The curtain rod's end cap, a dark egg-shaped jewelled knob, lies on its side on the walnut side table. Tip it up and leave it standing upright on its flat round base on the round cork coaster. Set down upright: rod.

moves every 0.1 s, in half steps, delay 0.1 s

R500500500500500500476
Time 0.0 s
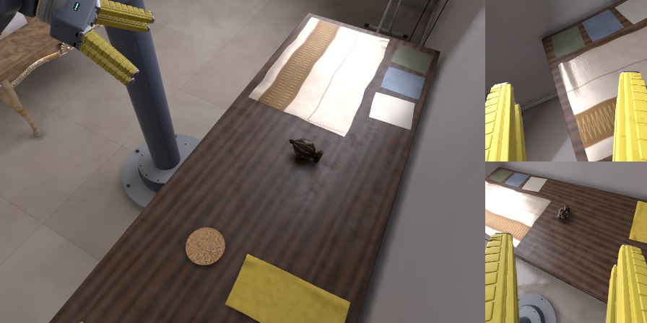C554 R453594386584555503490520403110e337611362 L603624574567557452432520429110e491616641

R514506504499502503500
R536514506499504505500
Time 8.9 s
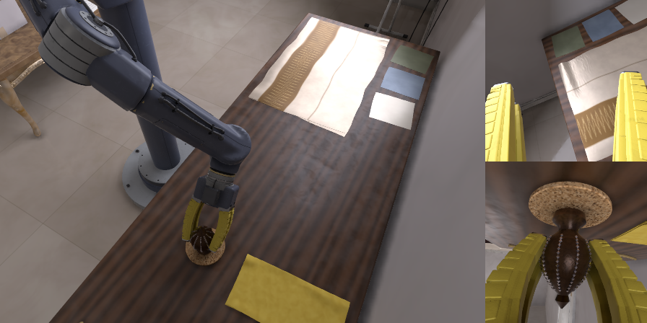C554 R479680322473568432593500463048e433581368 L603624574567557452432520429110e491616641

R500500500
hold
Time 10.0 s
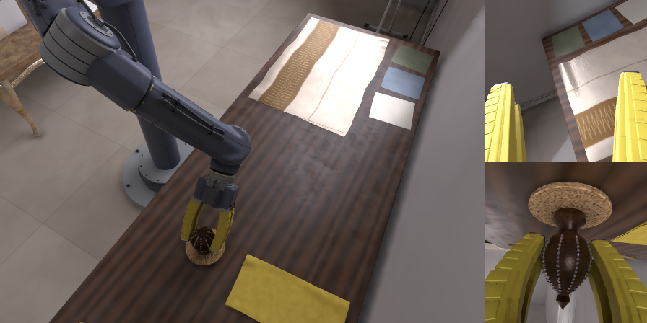C554 R479680322473568432593500463059e433581368 L603624574567557452432520429110e491616641

hold
hold
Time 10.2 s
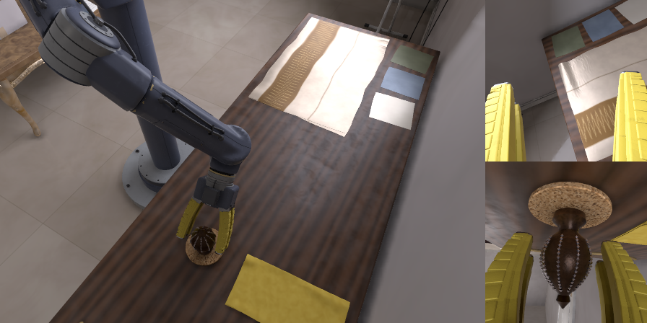C554 R479680322473568432593500463085e433581368 L603624574567557452432520429110e491616641

hold
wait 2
R507484517
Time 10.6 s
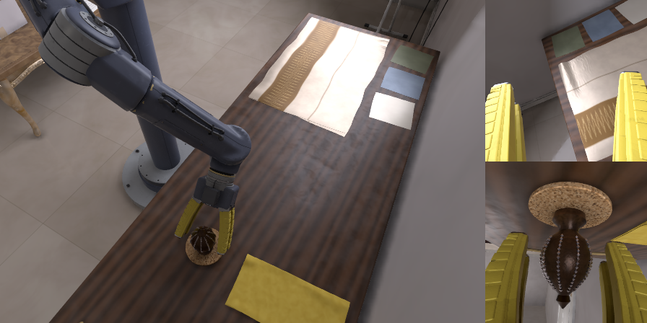C554 R479680322473568432593500463087e433581368 L603624574567557452432520429110e491616641

R515462533
R522438552
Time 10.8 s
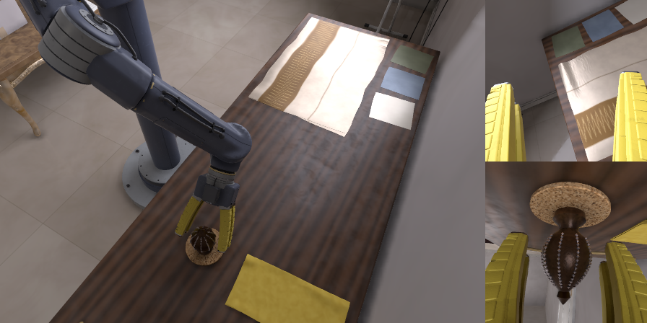C554 R480678324473568432593500463087e433580368 L603624574567557452432520429110e491616641

R523422558
R524412560
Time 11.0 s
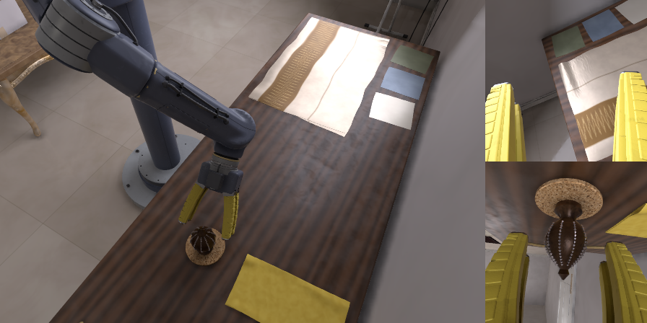C554 R482671329473568432593499463087e435574369 L603624574567557452433520429110e491616641

R523408554
R515422542
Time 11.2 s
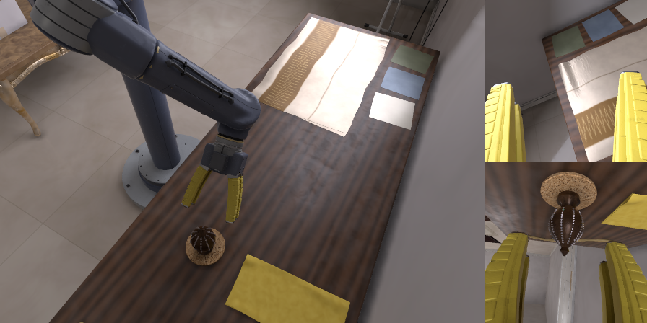C554 R485662335474568432593499463087e436566370 L603624574567557452433520429110e491616641

R510442529
R504470514
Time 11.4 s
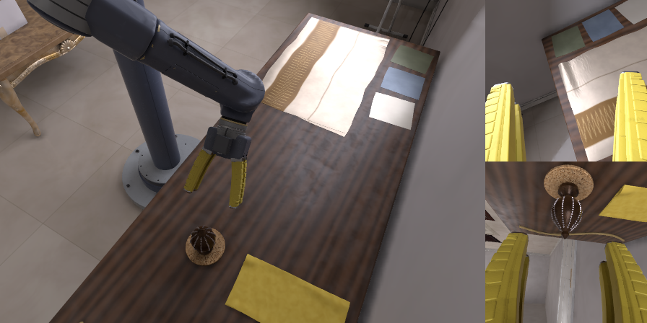C554 R486655339473568432593499463087e437559371 L603624574567557452432520429110e491616641

R503488505
hold
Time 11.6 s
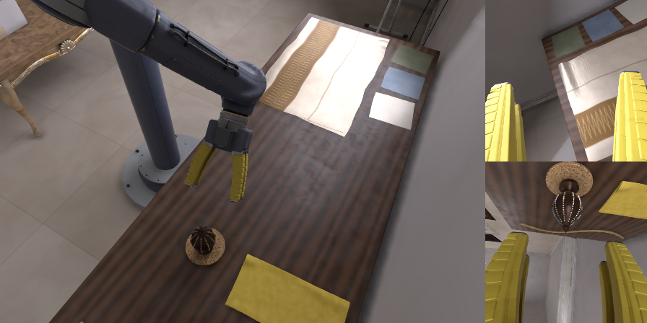C554 R487652340473568432593500463087e437556372 L603624574567557452432520429110e491616641

hold
hold
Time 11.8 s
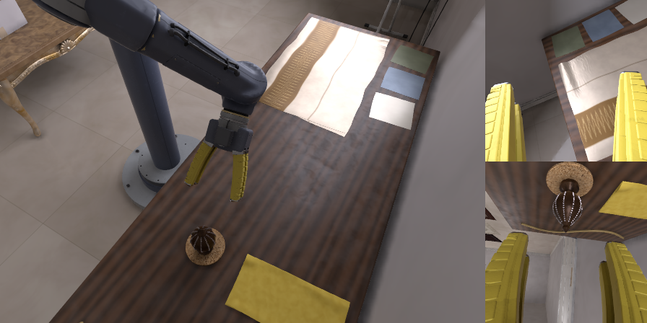C554 R487652340473568432593500463087e438556372 L603624574567557452432520429110e491616641

hold
hold
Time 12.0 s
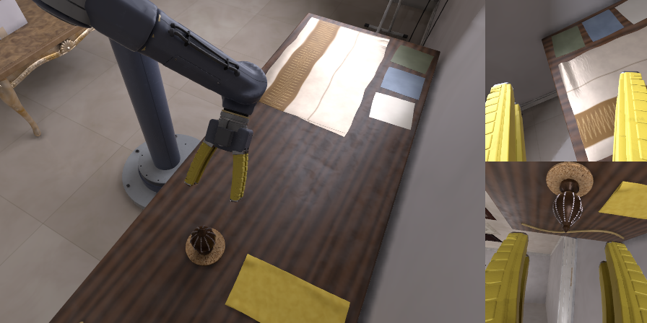C554 R487652340473568432593500463087e438556372 L603624574567557452432520429110e491616641

hold
hold
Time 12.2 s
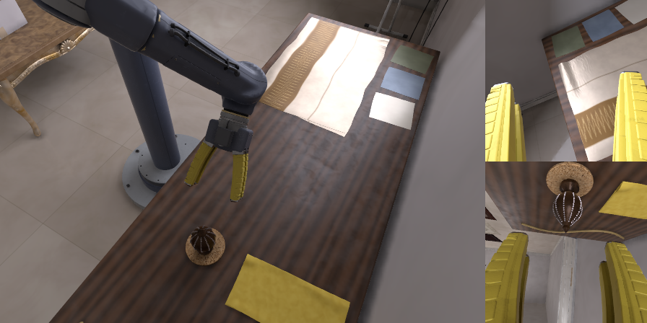C554 R487652340473568432593500463087e438556372 L603624574567557452432520429110e491616641

hold
hold
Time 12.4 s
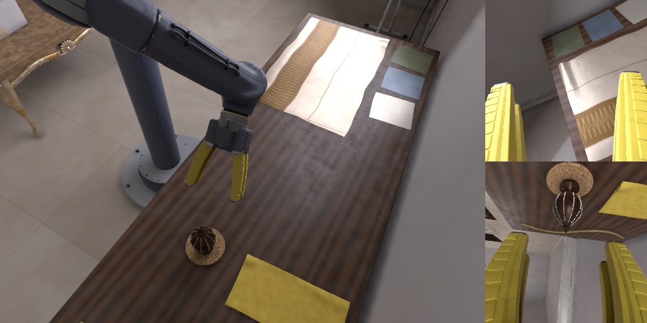C554 R487652340473568432593500463087e438556372 L603624574567557452432520429110e491616641

done
